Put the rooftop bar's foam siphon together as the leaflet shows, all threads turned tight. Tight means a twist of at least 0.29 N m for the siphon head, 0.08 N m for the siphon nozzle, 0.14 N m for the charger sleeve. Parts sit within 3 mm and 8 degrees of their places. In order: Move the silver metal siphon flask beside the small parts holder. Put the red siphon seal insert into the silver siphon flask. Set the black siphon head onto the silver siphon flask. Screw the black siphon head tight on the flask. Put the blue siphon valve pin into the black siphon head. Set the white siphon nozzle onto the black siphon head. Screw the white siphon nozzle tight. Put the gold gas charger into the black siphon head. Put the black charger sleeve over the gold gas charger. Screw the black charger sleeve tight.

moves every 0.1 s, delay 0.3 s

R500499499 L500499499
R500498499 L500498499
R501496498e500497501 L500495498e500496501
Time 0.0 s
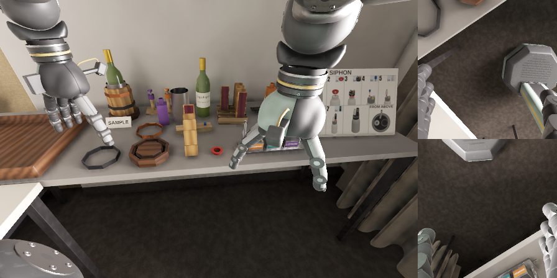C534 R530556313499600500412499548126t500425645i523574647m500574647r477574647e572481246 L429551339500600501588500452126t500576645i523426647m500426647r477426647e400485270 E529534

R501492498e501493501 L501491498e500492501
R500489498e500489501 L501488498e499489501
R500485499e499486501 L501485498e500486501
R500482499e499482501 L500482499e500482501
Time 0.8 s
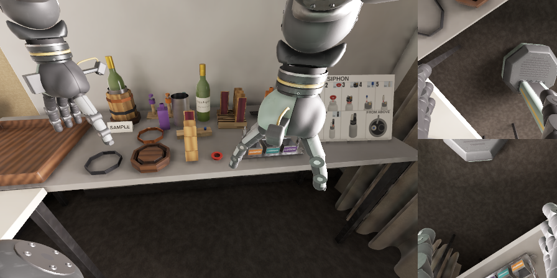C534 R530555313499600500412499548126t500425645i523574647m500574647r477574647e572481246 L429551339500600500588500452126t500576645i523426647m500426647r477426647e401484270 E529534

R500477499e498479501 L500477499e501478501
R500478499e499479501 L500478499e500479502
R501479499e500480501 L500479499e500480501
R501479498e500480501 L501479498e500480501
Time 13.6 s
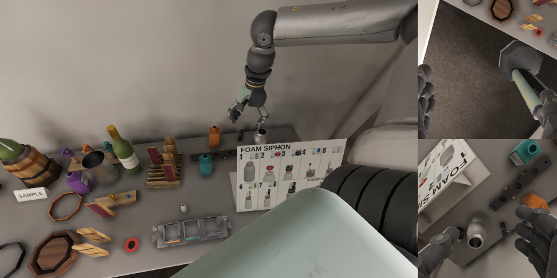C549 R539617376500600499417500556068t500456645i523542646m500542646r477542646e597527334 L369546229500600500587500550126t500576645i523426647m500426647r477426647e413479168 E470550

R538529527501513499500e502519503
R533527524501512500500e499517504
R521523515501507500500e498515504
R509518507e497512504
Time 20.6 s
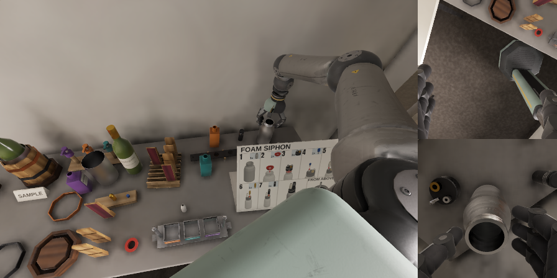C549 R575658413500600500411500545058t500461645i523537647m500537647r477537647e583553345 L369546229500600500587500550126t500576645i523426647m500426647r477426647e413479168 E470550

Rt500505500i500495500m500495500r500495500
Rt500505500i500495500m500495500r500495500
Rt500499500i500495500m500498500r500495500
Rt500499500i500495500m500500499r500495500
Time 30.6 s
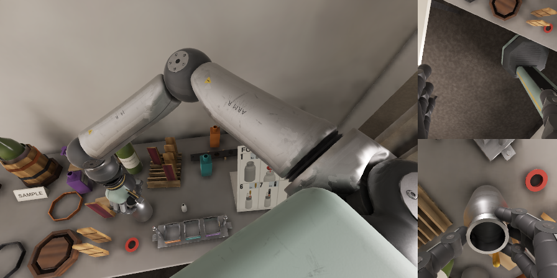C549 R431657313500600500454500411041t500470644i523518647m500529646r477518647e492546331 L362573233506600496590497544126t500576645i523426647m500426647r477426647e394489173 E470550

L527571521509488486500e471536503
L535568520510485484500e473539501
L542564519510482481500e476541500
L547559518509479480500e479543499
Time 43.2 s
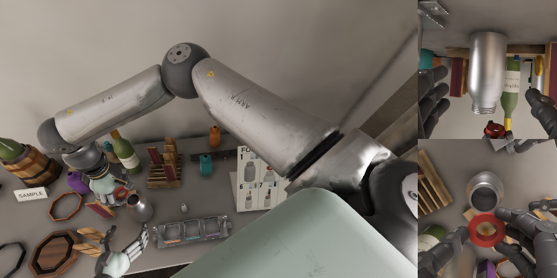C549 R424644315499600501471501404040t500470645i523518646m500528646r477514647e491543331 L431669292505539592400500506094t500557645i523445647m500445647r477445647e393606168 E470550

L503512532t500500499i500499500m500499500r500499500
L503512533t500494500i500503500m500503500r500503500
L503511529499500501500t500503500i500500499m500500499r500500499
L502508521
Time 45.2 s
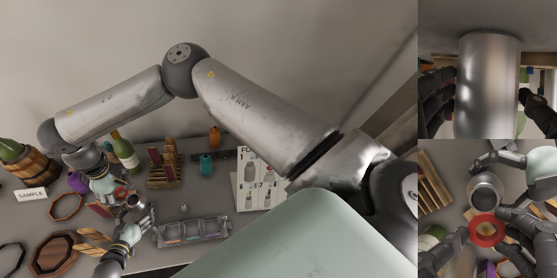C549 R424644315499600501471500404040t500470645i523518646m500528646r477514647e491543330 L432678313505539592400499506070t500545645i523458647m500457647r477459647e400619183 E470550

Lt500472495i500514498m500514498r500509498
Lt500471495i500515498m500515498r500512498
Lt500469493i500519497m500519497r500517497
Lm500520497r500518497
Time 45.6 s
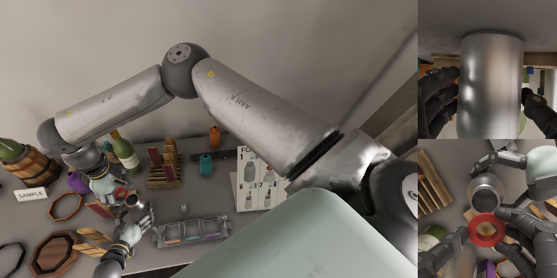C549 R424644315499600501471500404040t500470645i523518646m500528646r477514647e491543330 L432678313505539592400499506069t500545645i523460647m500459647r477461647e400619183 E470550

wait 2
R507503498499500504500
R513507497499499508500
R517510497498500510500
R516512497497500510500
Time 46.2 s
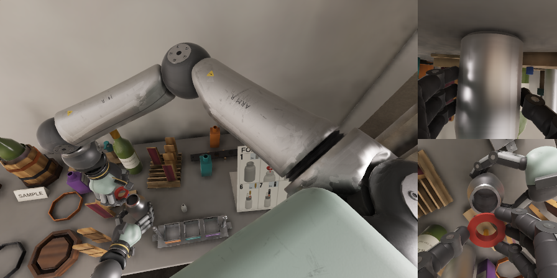C549 R425644315499600501471500404040t500470645i523518646m500528646r477514647e493544332 L432678313505540592400499506067t500544645i523460646m500460646r477462646e400619183 E470550

R511512498498500507500
R505510498
R502506498
R501504499
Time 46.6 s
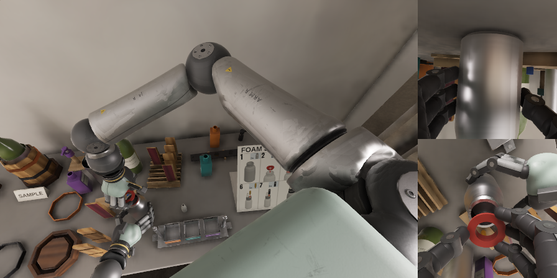C549 R430649314485599498471493404040t500470645i523518646m500528646r477514647e505548340 L432678313505540592400499506067t500544645i523460646m500460646r477462646e400619183 E470550

hold
R502502500
R503501500
R503501500501500499500
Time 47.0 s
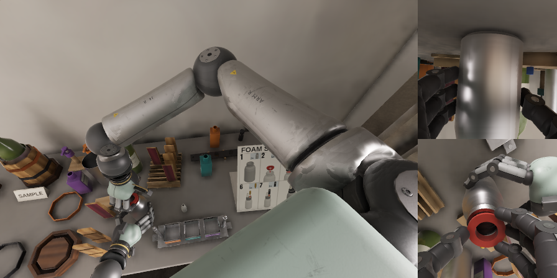C549 R431652313484599497471493404040t500470645i523518646m500528646r477514647e505550341 L432678313505540592400499506067t500544645i523460646m500460646r477462646e400619183 E470550

R502500499501500498500
R501501499501500496500
R500501500501500493500
R500501500501500492500
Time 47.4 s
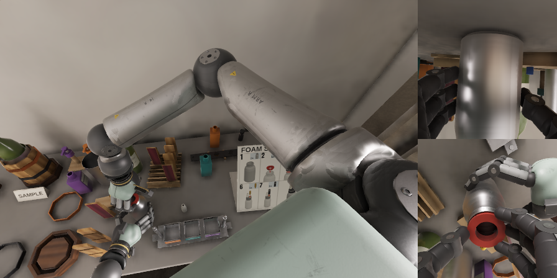C549 R431652313485599498471494404040t500470645i523518646m500528646r477514647e504550340 L432678313505540592400499506067t500544645i523460646m500460646r477462646e400619183 E470550

R499501499501500493500e482498488
R500502499501500495500
R500503500501500496500m500496499r500496499
hold
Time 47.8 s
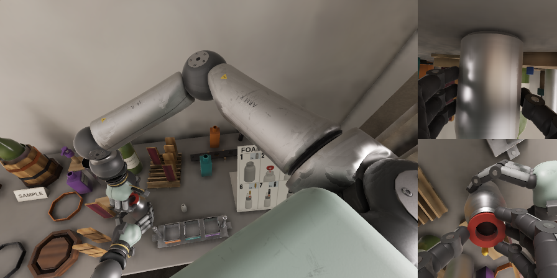C549 R431653313494600499471498404040t500469645i523518646m500528646r477514646e497549335 L432678313505540592400499506067t500544645i523460646m500460646r477462646e400620183 E470550

hold
hold
R501499500500500500500r500497500
hold
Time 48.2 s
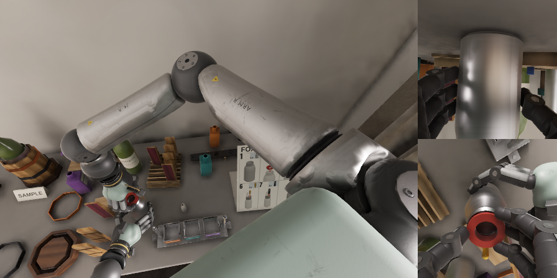C549 R430652313499600500471499404040t500469645i523517646m500527646r477513645e494548334 L432677314505540592400500506067t500544645i523460646m500460646r477462646e399619183 E470550

hold
hold
hold
R502499499
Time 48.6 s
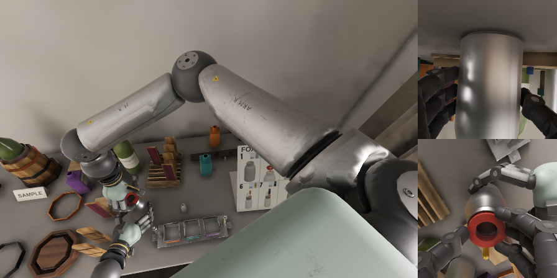C549 R430652313499600500471499404040t500470645i523517646m500528646r477514646e495548333 L432677313505540592400499506067t500544645i523460646m500460646r477462646e400619183 E470550

Rt500505499i500497499m500498500r500498500
Rt500499500i500499500m500499500r500499500
Ri500501500m500501500r500501500
hold
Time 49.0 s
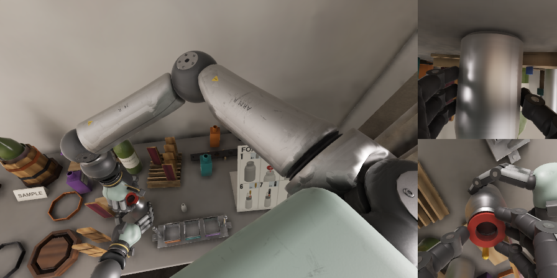C549 R430652313499600500471500404040t500469645i523517646m500528646r477515647e495548333 L432677313505540592400499506067t500544645i523460646m500460646r477462646e400619183 E470550

Rt500499500i500501500m500502500r500502500
Ri500502500
Rt500495500i500506500m500505500r500506500
Rt500491500i500513500m500508500r500513500
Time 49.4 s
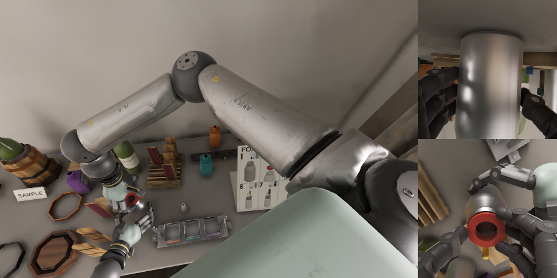C549 R430652313499600500471499404043t500468645i523519647m500529646r477516647e495548334 L432677313505540592400499506067t500544645i523460646m500460646r477462646e400619183 E470550

Ri500516500m500509500r500516500
Rt500495500i500512500m500506500r500515500
Rt500499500m500502501
Rt500501500m500499501
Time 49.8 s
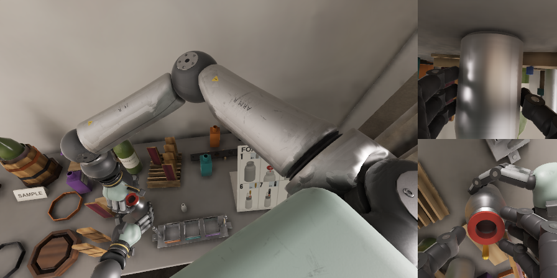C549 R430652313499600500471499404056t500461645i523529647m500536646r477526647e495548334 L432677313505540592400499506067t500544645i523460646m500460646r477462646e400619183 E470550

R502494500t500502500m500498500
R502485501
R508474506t500502500
R518464514
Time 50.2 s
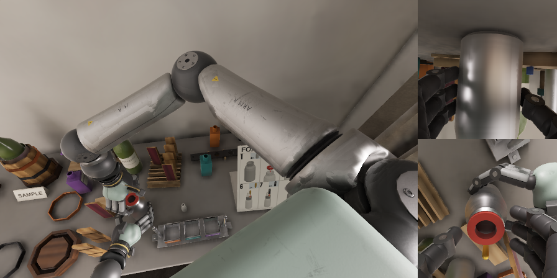C549 R430651313499600500471499404059t500460645i523536647m500537647r477535647e495548334 L432677313505540592400499506067t500544645i523460646m500460646r477462646e400619183 E470550

R528464525500498500500
R538474533500497499500
R544485538500497499500t500497500i500504500m500504500r500504500e544485521
R546492539500497500500t500493500i500508500m500507500r500508500e547488519
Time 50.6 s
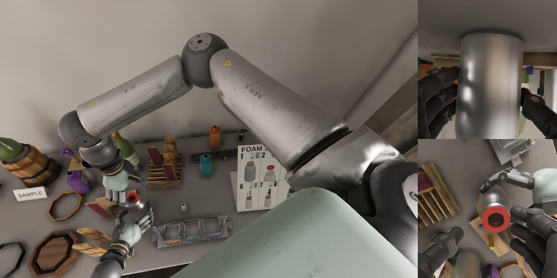C549 R437638320499600500472500404056t500462645i523536647m500536646r477536647e504539339 L432677313505540592400499506067t500544645i523460646m500460646r477462646e400619183 E470550

R546496539500496500500t500492500i500509500m500508500r500509500
R546497540500496499500m500506500
R546499539500497499500
R546500540500497500500
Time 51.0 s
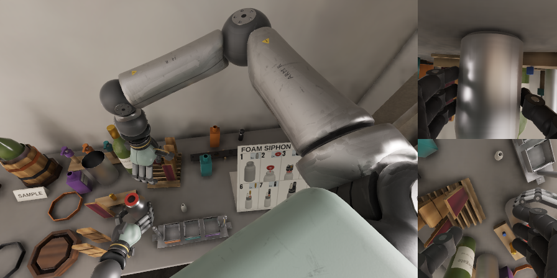C549 R456634337499600500478500403066t500457645i523542647m500541647r477542647e525534347 L432677313505540592400499506067t500544645i523460646m500460646r477462646e400619183 E470550

R545501540500497500500e541497504
R544502539500497500500e535496501
R545504539500496499500e533500500
R544505539500496499500
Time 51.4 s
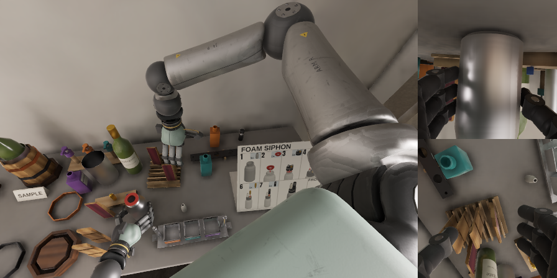C549 R476634355499600500482500402072t500454645i523545647m500544647r477545647e544533351 L432677313505540592400499506067t500544645i523460646m500460646r477462646e399619182 E470550

R546506537500497500500
R549507535500497500500
R551510530500497500500
R552511524501497500500
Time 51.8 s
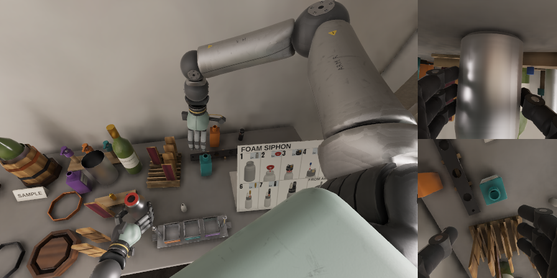C549 R496636372499600500488500401072t500454645i523545647m500544647r477545647e560533350 L432677313505540592400499506067t500544645i523460646m500460646r477462646e399619182 E470550

R554513519501496499500
R555514515500496500500
R557515512500497500500e535514489
R558516510501497500500e536519487
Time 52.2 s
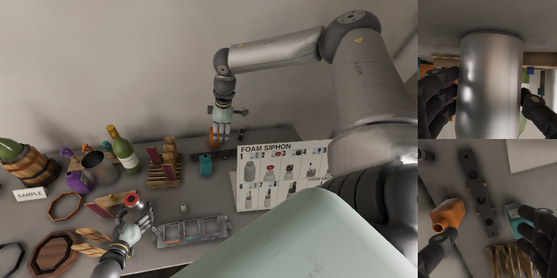C549 R519641384500600500493500400072t500454645i523545647m500544647r477545647e575537347 L432677313505540592400499506067t500544645i523460646m500460646r477462646e399619182 E470550

R557516508500496499500e531516487
R557516508500496499500e527516487
R556515508500497500500e526516486
R556515507501497500500e521511486
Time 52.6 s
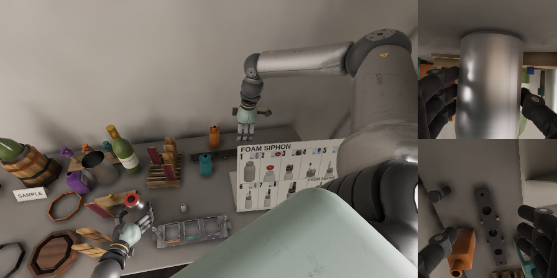C549 R544649389500600500499500400072t500454645i523545647m500544647r477545647e590544341 L432677313505540592400499506067t500544645i523460646m500460646r477462646e399619182 E470550

R556516506501497500500e518511487
R557516505500497499500e514511490
R554518504e508510492
R548521504e503509497
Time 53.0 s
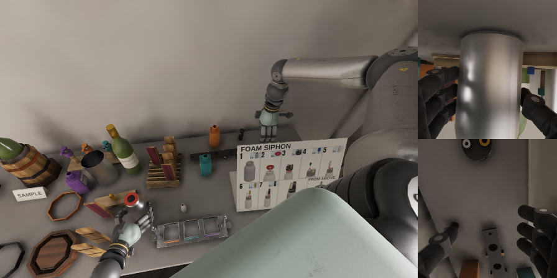C549 R569656393500600500503500400072t500454645i523545647m500544647r477545647e600549335 L432677313505540592400499506067t500544645i523460646m500460646r477462646e399619182 E470550

R535522503501500500500e500511500
R518521501e497513502
R506515499
hold
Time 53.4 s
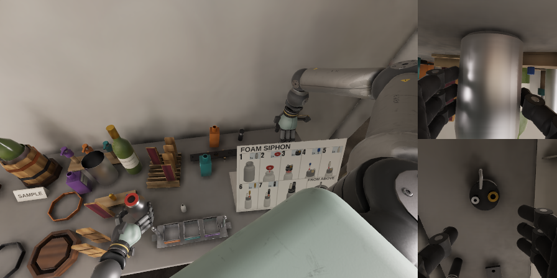C549 R589666395500600500505500400072t500454645i523545647m500544647r477545647e603554333 L432677313505540592400499506067t500544645i523460646m500460646r477462646e399619183 E470550

hold
R499498499
hold
R500502499t500503500i500497500m500497500r500497500
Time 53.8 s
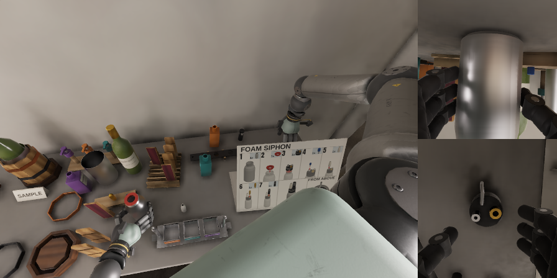C549 R591670395500600500505500400072t500454645i523545647m500544647r477545647e602556333 L432677313505540592400499506067t500544645i523460646m500460646r477462646e399619182 E470550

R500509499i500498500m500498500r500499500
R501515499t500501500i500499500
R501521499t500501500i500499500m500499500r500499500
R501524499t500506500i500497500m500497500r500497500
R501522499t500501500i500499500m500499500r500499500
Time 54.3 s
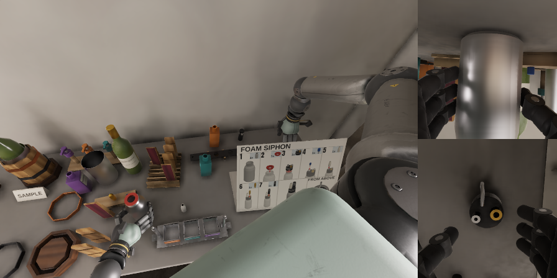C549 R591673396500600500505500400069t500456645i523543647m500543647r477543647e600558335 L432677313505540592400499506067t500544645i523460646m500460646r477462646e399619183 E470550

R501517499t500505500i500497500m500497500r500497500
R500512499t500498500i500499500m500501500r500499500
R499507499i500499500m500501500
R500502499t500498500i500501500m500501500
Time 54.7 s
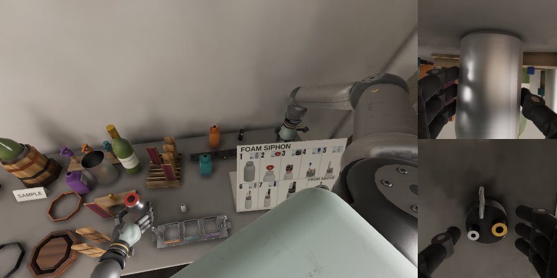C549 R592683396500600500505500400065t500458645i523542647m500541647r477542647e596564337 L432677313505540592400499506067t500544645i523460646m500460646r477462646e399619182 E470550

R500500499
R500499498500499500500
hold
hold
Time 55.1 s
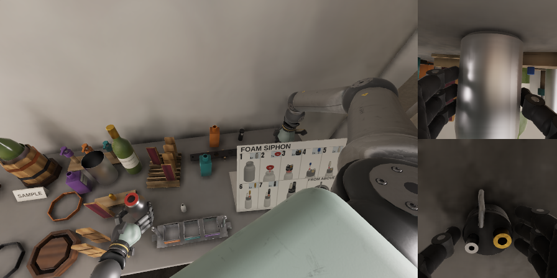C549 R592687396500600500505500400066t500457645i523541647m500542647r477541647e595565337 L432677313505540592400499506067t500544645i523460646m500460646r477462646e399619182 E470550

hold
hold
R499499499
R498499498
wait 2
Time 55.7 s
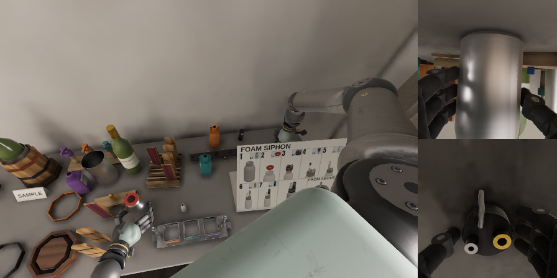C549 R592687396500600500506500400066t500457645i523542647m500542647r477541647e595565337 L432677313505540592400499506067t500544645i523460646m500460646r477462646e399619182 E470550

R500498499
hold
Rt500503500i500497500m500496500r500497500
R501499499t500505500i500495500m500495500r500495500
Rm500495500
Rt500505500i500495500m500495500r500495500
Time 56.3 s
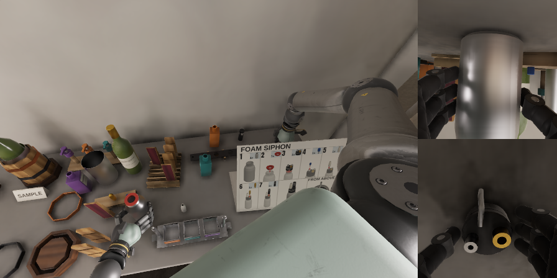C549 R592687396500600500506500400066t500457645i523542647m500542647r477541647e595565337 L432677313505540592400499506067t500544645i523460646m500460646r477462646e399619182 E470550

Rt500505500i500495500m500495500r500495500
Rt500505500i500495500m500495500r500495500
Rt500500499i500495500m500501500r500495500
Ri500495500m500501500r500495500
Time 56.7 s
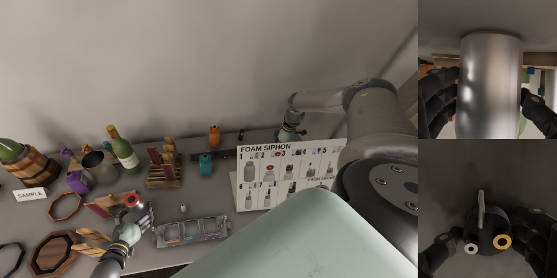C549 R592687396500600500506500400057t500462645i523536647m500537647r477536647e595565337 L432677313505540592400499506067t500544645i523460646m500460646r477462646e399619182 E470550

Ri500495500r500494500
Ri500495500r500494500
Ri500495500r500494500
Ri500495500r500500499 L499499498
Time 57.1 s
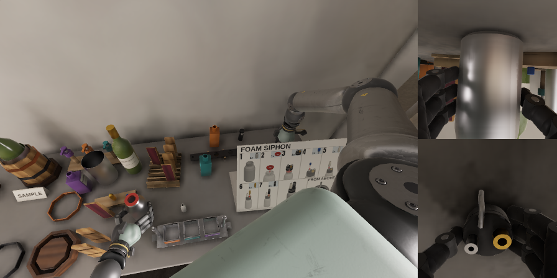C549 R592687396500600500506500400057t500462645i523531647m500537647r477530647e595565337 L432677313505540592400499506067t500544645i523460646m500460646r477462646e399619182 E470550

Ri500495500
Ri500499500r500498500 L499499498
Rt500512498i500495498m500494499r500492498
Rt500523495i500489497m500488498r500486497
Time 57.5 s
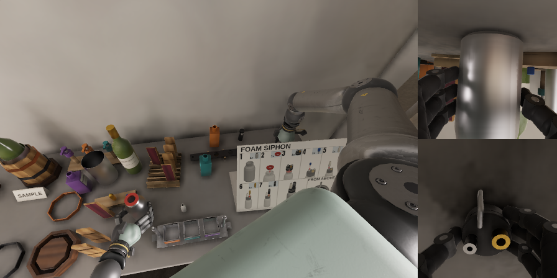C549 R592687396500600500506500400058t500461645i523526647m500537647r477528647e595565337 L431677313505540592400499506067t500544645i523460646m500460646r477462646e399619182 E470550

R500496498t500531491i500485495m500484497r500484495
R499487498t500529492m500486498r500484496 L500499498
R497475499500499500500t500529491i500484495m500485497r500482495
R489461499500493500500
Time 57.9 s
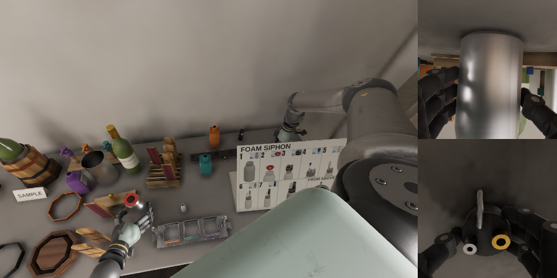C549 R592687396500600500506500400053t500464644i523525647m500534646r477526646e595565337 L431677313505540592400499506067t500544645i523460646m500460646r477462646e399619182 E470550

R480451498500484500500
R467452498500476500500
R457458497500471500500
R449465497500468500500
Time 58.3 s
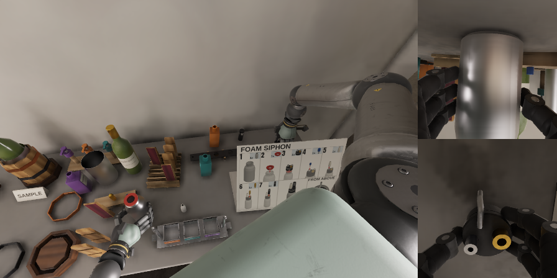C549 R589675395500600500514500401052t500464644i523525646m500534646r477526646e601557334 L431677313505540592400499506067t500544645i523460646m500460646r477462646e398619182 E470550

R446470497499468500500e483485513
R444473496499469500500e478485515
R444475494500469500500e477487514
R443477491500468500500e476488514
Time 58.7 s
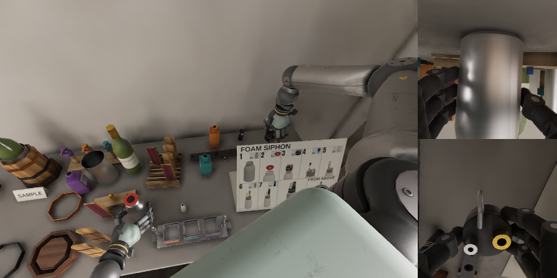C549 R569658395500600501555501417052t500464644i523525646m500534646r477526646e598550337 L431677313505540592400499506067t500544645i523460646m500460646r477462646e399619182 E470550

R443479490499468500500e472488515
R442481490499469500500e466488516
R443482488500469500500e465487514
R442482486500469501500
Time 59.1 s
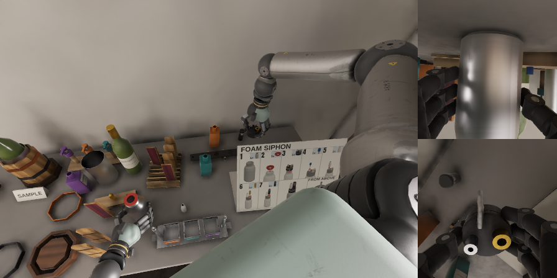C549 R545648392500600501588500452052t500464644i523525646m500534646r477526646e588545343 L431677313505540592400499506067t500544645i523460646m500460646r477462646e399619182 E470550

R443483483499469501500
R445485479500469500500
R447487474500469500500
R448489470500469500500
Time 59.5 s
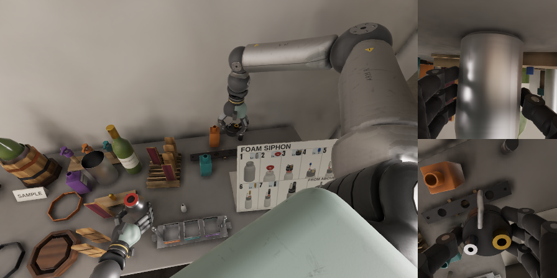C549 R519640387500600500600500498052t500464644i523525646m500534646r477526646e573539348 L432677313505540592400499506067t500544645i523460646m500460646r477462646e399619182 E470550

R450491466500469501500
R453493462500468501500
R455494461499469500500e461490500
R455495459499469500500
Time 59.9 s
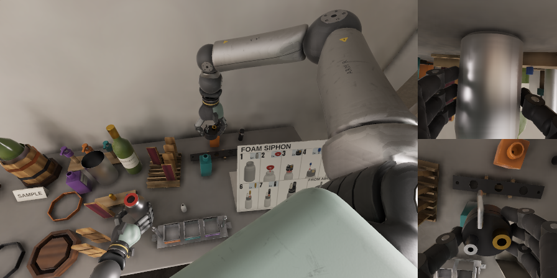C549 R496635376500600501590499544052t500464644i523525646m500534646r477526646e558535350 L432677313505540592400499506067t500544645i523460646m500460646r477462646e399619182 E470550

R457495458500469500500
R458496456500469500500
R459496455500469500500
R460498454500468501500
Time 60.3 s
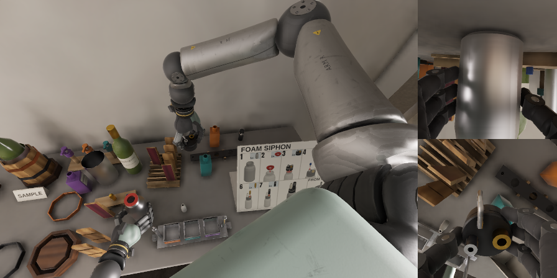C549 R476634359500600500559500581052t500464644i523525646m500534646r477526646e541532350 L432677313505540592400499506067t500544645i523460646m500460646r477462646e399619182 E470550

R462498454499469501500
R464500453499469500500
R464502453500472500500e453496479
R466507456500483500500
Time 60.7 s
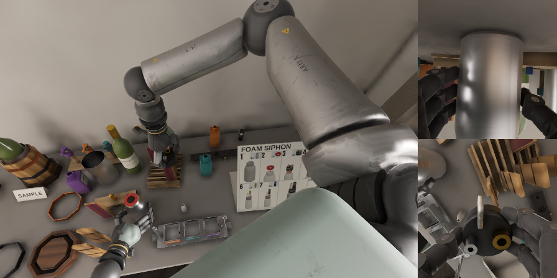C549 R457633339500600501514499599052t500464644i523525646m500534646r477526646e522530346 L432677313505540592400499506067t500544645i523460646m500460646r477462646e400619182 E470550

R471511462500494501500
R483514476
R494512491
R500509498
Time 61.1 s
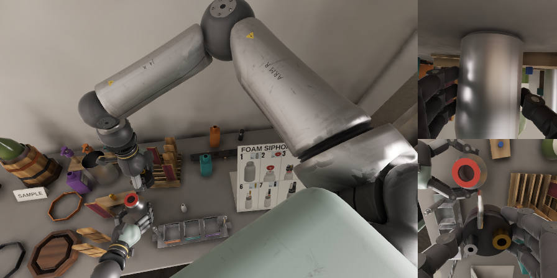C549 R442636319500600500481500598052t500464644i523525646m500534646r477526646e504531337 L432677313505540592400499506067t500544645i523460646m500460646r477462646e400619183 E470550

R502505499
R502502499500500500500
R501500499
hold
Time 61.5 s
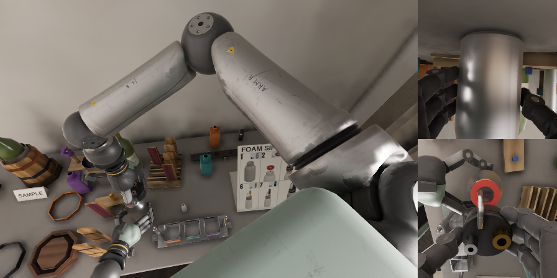C549 R438641315499600500481500598052t500464644i523525646m500534646r477526646e501534336 L432677313505540592400499506067t500544645i523460646m500460646r477462646e400619182 E470550

hold
hold
hold
R502499499
